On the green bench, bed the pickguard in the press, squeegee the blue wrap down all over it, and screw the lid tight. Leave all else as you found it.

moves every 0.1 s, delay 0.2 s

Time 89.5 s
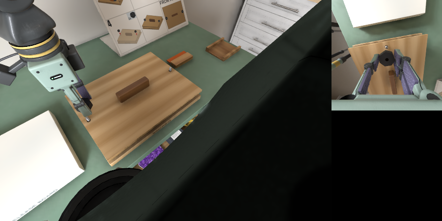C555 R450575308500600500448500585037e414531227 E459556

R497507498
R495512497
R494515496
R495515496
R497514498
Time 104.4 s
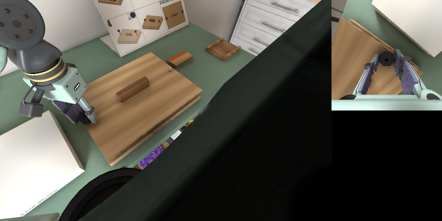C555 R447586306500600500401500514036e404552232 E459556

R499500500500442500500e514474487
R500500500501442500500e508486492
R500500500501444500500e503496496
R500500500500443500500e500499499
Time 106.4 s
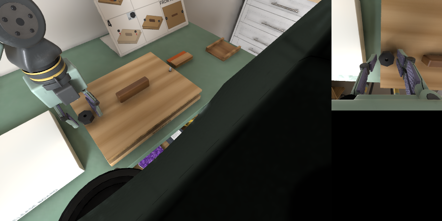C555 R447586306500600500563500578051e411536224 E459556

R500500500500490500500e489519508
R500500500500531500500
R500500500500553500500e489522510
R500500500500558500500e496509504
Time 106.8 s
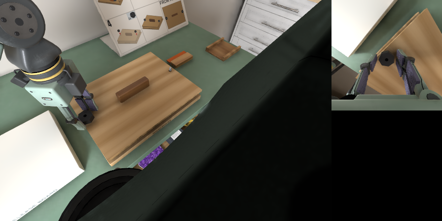C555 R447585306500600500511500599047e409540226 E459556

R500500500500558500500e499503502
R500500500500557500500e499502502
R500500500500556500500e500500501
R500500500500557500500e500500500
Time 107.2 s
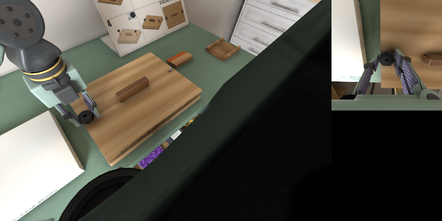C555 R447585306500600500579500561038e406546229 E459556

R500500500500558500500e500501502
R499500500500558500500e501499499
R499500500500558500500e502496498
R499500500500556500500e501497498
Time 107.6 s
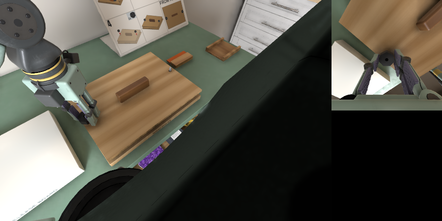C555 R447585306500600500596500472038e406546229 E459556

R499500500500556500500e500500500
R499500500500556500500e499503501
R499500500500557500500e499503501
R499500500500556500500e500500500
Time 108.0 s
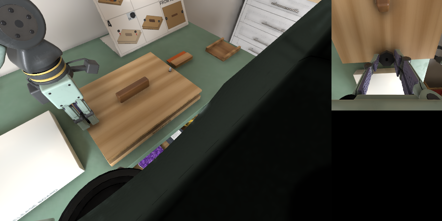C555 R447586306500600500553500415038e406546228 E459556

R499500501500556500500e501498500
R499500501500557500500e500500501
R498500501500555500500e500499500
R499500501500557500500e501497499
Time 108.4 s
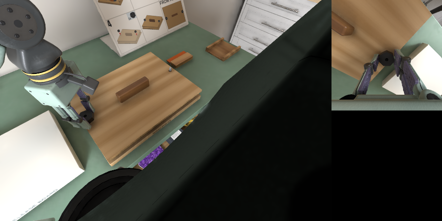C555 R447586306500600500472500404038e406546229 E459556

R499500501501558500500e502497499
R499500501501557500500e498506502
R499500501501556500500e497508504
R499500501501552500500e495514508
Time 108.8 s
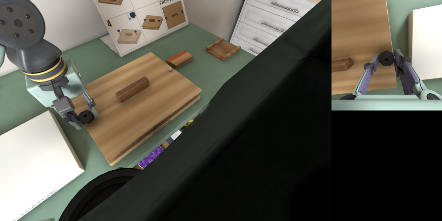C555 R447586306500600500410500456038e407546228 E459556

R499500502501533500500
hold
R500499501501502500500
hold
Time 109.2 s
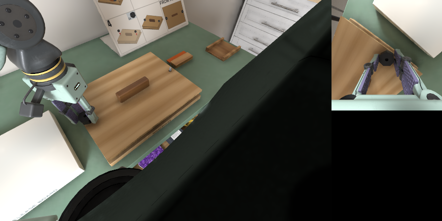C555 R447586306500600500403500524038e405551231 E459556

R500499501500496500513
R500499502500476500500
R500499501501455500500e512473485
R500500500501446500500
